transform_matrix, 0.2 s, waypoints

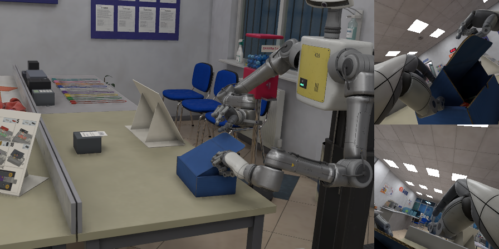R 535 51 226, 67 60 -43, 47 11 88, 7, tips 16 32 134, 17 64 136, 7 47 80, -11 44 71. L 577 192 101, 29 -76 -58, -50 40 -77, 15, tips 16 -34 131, 16 -84 136, 7 -47 79, -11 -44 70. Base. Camera 1156 1678 667, -28 -93 -25, -96 28 5
right matrix: -0.574 0.467 0.673 0.535 0.791 0.107 0.602 0.051 0.209 0.878 -0.431 0.226; gripper: 0.007; thumb: 0.016 0.032 0.134; index: 0.017 0.064 0.136; middle: 0.007 0.047 0.080; ring: -0.011 0.044 0.071
left matrix: -0.818 -0.497 0.290 0.577 -0.513 0.402 -0.758 0.192 0.261 -0.769 -0.584 0.101; gripper: 0.015; thumb: 0.016 -0.034 0.131; index: 0.016 -0.084 0.136; middle: 0.007 -0.047 0.079; ring: -0.011 -0.044 0.070
base: 0.000 0.000 0.000

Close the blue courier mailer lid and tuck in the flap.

right matrix: -0.575 0.468 0.671 0.533 0.791 0.108 0.603 0.077 0.210 0.877 -0.432 0.227; gripper: 0.002; thumb: 0.017 0.037 0.134; index: 0.018 0.060 0.136
left matrix: -0.817 -0.498 0.290 0.578 -0.513 0.401 -0.759 0.190 0.262 -0.769 -0.584 0.096; gripper: 0.027; thumb: 0.013 -0.021 0.134; index: 0.016 -0.082 0.136; middle: 0.007 -0.047 0.078
